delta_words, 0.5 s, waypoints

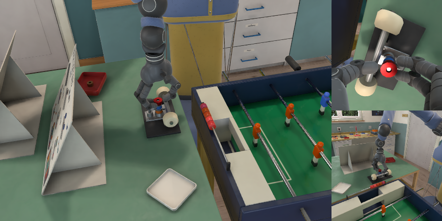R -70 751 951, 0 100 -1, -89 0 -46, 32, tips 0 -28 158, 15 27 160, -15 27 160. Base. Camera 1576, -4 64 77, 100 6 0

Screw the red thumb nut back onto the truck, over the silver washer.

R left 2 away 1 ccw 30 close 1t500500500i500501501m500500500 B500500500
